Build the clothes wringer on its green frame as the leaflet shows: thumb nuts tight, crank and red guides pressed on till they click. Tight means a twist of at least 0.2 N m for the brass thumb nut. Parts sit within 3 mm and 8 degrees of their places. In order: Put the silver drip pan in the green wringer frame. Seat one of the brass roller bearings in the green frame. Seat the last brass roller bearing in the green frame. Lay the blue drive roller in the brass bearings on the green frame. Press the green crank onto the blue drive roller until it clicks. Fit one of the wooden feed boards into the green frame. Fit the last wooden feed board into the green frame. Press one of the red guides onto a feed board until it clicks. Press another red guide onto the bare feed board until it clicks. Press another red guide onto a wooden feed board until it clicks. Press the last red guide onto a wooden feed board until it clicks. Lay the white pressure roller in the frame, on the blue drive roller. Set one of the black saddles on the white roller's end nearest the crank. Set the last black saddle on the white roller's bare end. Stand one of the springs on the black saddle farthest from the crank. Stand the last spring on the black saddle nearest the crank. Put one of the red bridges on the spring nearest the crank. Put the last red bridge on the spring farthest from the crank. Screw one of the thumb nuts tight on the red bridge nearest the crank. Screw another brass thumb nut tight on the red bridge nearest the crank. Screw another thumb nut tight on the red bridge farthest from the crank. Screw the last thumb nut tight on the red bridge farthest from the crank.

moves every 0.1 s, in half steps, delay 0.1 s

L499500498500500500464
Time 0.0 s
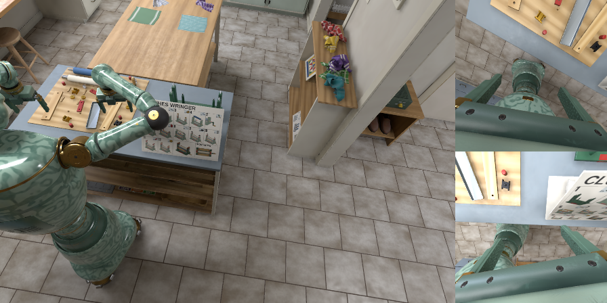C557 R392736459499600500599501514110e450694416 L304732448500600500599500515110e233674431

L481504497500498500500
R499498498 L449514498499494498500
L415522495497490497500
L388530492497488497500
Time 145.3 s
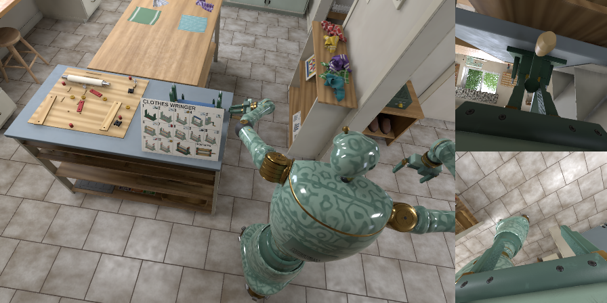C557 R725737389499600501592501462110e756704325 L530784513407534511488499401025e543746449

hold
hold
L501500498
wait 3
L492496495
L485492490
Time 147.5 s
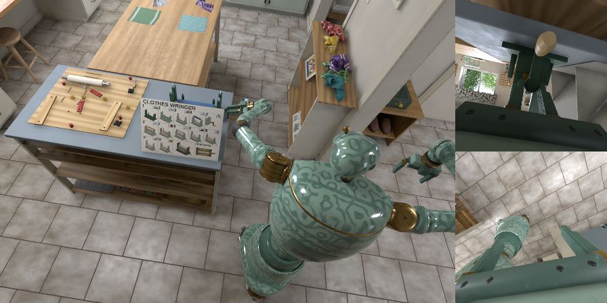C557 R725737389499600501592501462110e756704325 L525784512407535511489500401025e538745447

L488500500
L487500501
L487498501
L488498500
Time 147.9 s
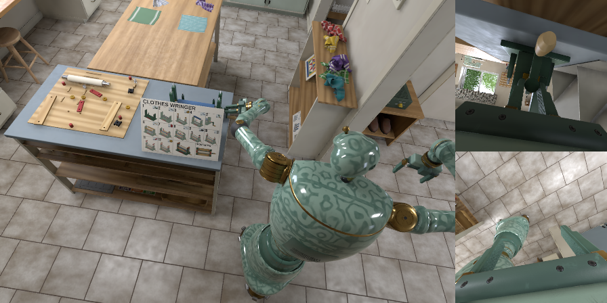C557 R725737389499600501592501462110e756704325 L522784513407535511489500401025e537744447

L488498500
L490500501
L488500500
hold
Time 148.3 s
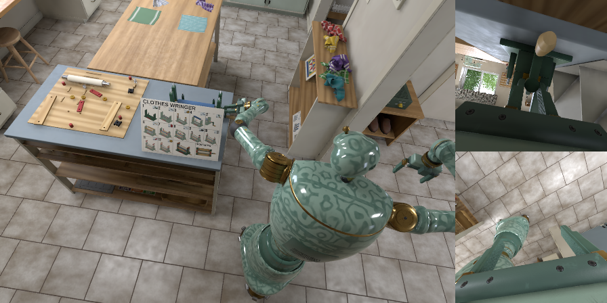C557 R725738389499600501592501462110e756704325 L521784513407535511488500401025e537744447

L498500499500500500500
hold
hold
hold
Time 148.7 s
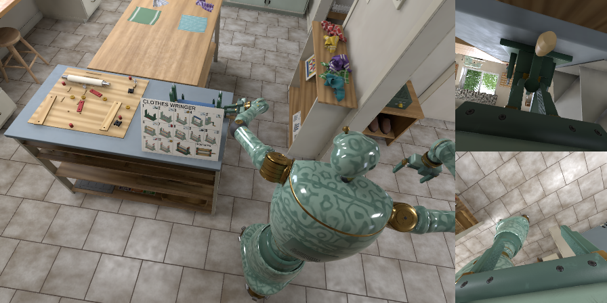C557 R725737389499600501592501462110e756704325 L521784513407535511488500401025e537744447

hold
L488500500
L483500501
L478500501
L477500502
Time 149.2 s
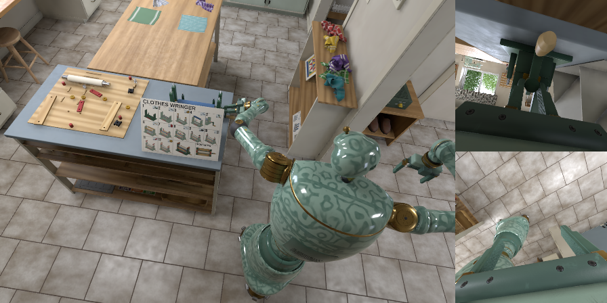C557 R726738389499600501592501462110e756704325 L521784513407536511488500401025e537744447

hold
L481500500
L494500499
L508500495
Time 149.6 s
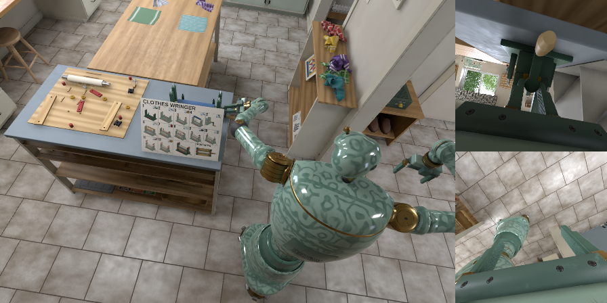C557 R726738388499600501592501462110e756704325 L521784513408536511488500401025e536744447

L509500496
L507500497
hold
hold
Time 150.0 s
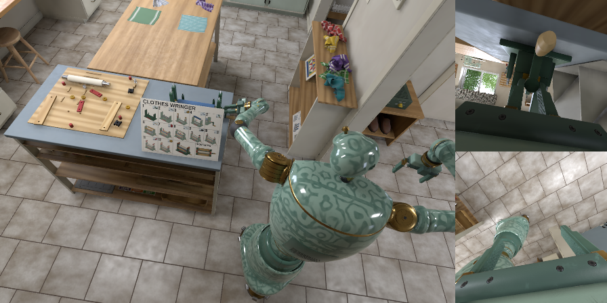C557 R725737389499600501592501462110e756704326 L522784513407535511488500401025e537744447

hold
L510498499
L520498498
L523498498
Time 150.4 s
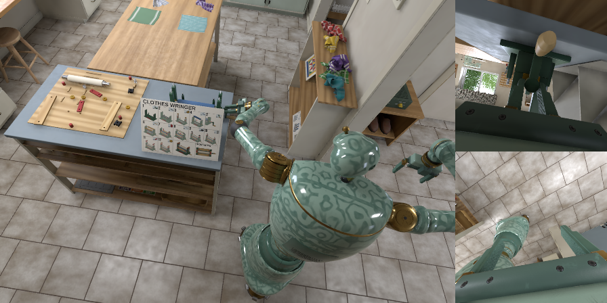C557 R725737389499600501592501462110e756704325 L523784513407535511488500401025e537744447

L518500497
L514500497
L509498496
hold
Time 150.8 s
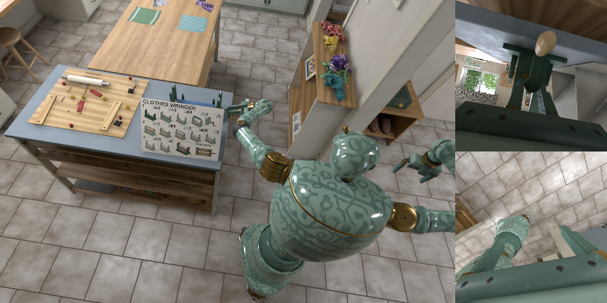C557 R725737389499600501592501462110e756704325 L527784512407535511488500401025e540746447

hold
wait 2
L497498501
L494498501
L490498501
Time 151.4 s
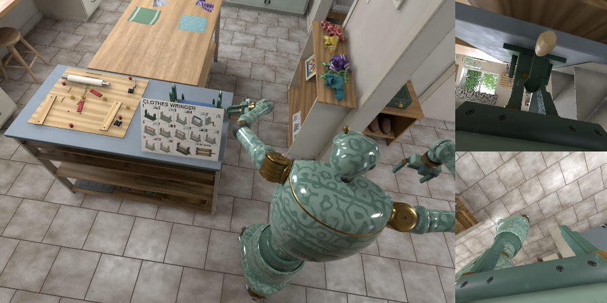C557 R725737389499600501592501462110e756704325 L527784512407535511488500401025e540746447

L488500500
L488500500
L488500500
L488498500
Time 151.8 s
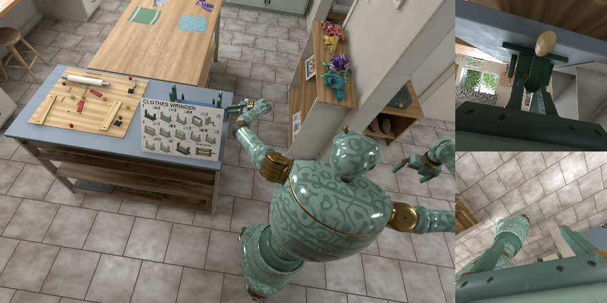C557 R725737389499600501592501462110e756704325 L525784512407535511488500401025e539745447

L488498500
L487498501
L487500501
L490500501
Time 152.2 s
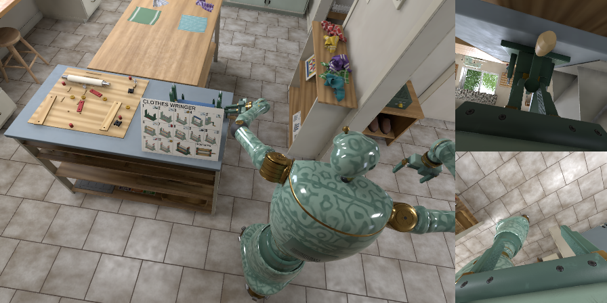C557 R725737389499600501592501462110e756704325 L523784513407535511488500401025e537745447

L490500501
L488498500
L490498501
L490500501499500502500
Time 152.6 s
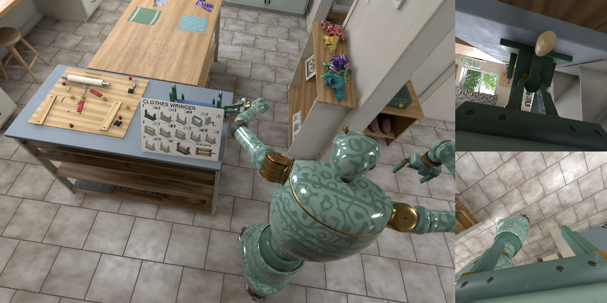C557 R725738389499600501592501462110e756704325 L521784513407536511488500401025e536744446

L498500499500500500500
hold
hold
hold
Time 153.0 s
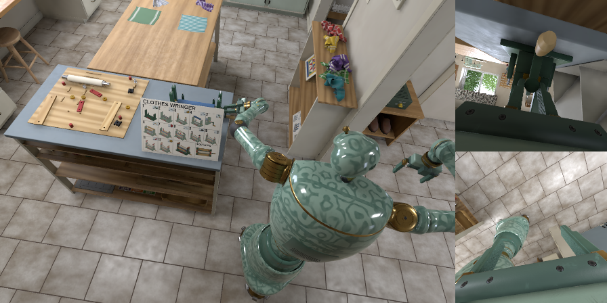C557 R725737389499600501592501462110e756704325 L521784513407536511488500401025e537744446

hold
L488504500
L480506502
L476506501
L473506502
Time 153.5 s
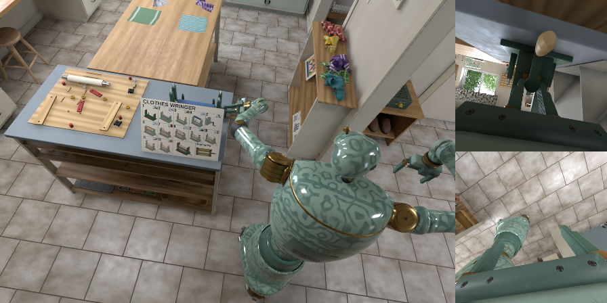C557 R726738388499600501592501462110e756704325 L521784513407536512488500401025e537744446

hold
L478506501
L496502500
L511498497
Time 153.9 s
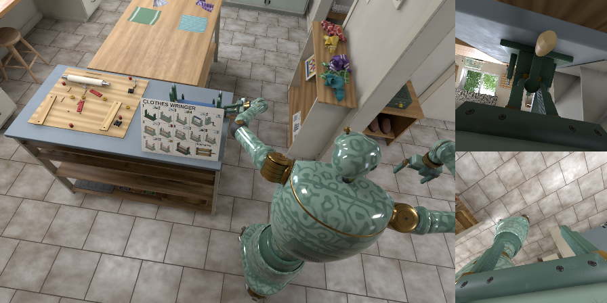C557 R726738388499600501592501462110e756705325 L521784513408536511488500401025e536744446

L512498496
L509498496
hold
hold
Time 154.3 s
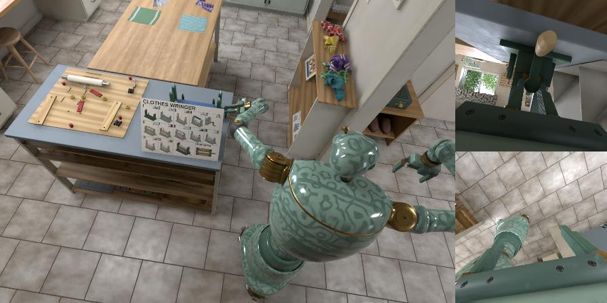C557 R725737389499600501592501462110e756704325 L522784513407536511488500401025e537745446

hold
hold
hold
L503498499
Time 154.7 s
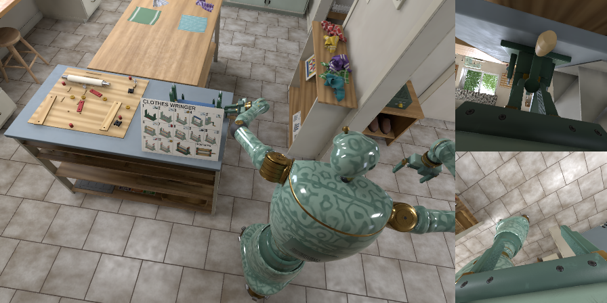C557 R725737389499600501592501462110e756704325 L522784513407536511488500401025e537745446

hold
hold
hold
L511498497
L524498496
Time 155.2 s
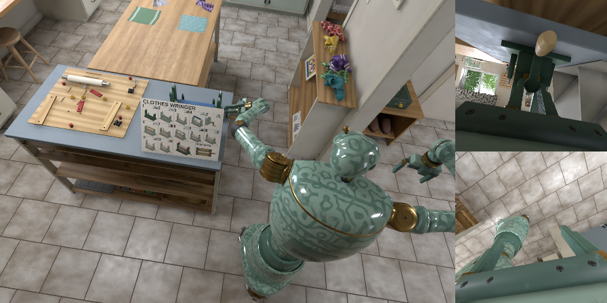C557 R725737389499600501592501462110e756704325 L523784513407536511488500401025e538745447

L524500496
L515500495
hold
hold
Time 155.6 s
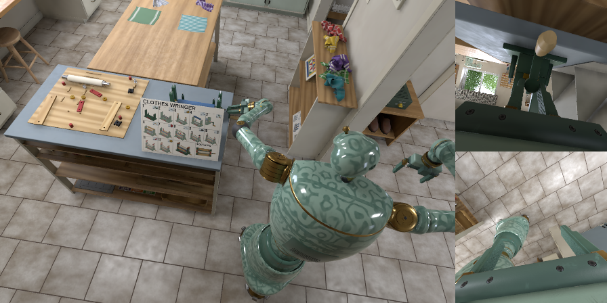C557 R725737389499600501592501462110e756704325 L527784512407536511488500401025e539746447

hold
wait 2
L497498501499500502500
L493498500
L491498499
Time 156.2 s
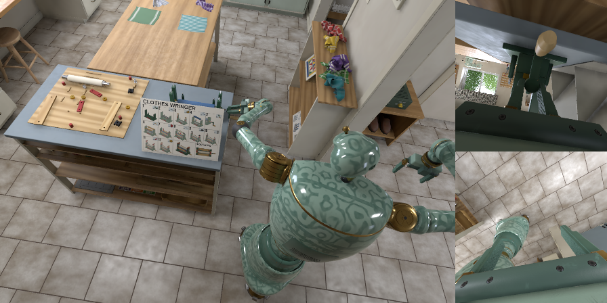C557 R725737389499600501592501462110e756704325 L526784512407535511488499401025e539746447

L488498500
L488500500
L490498501
L490498501
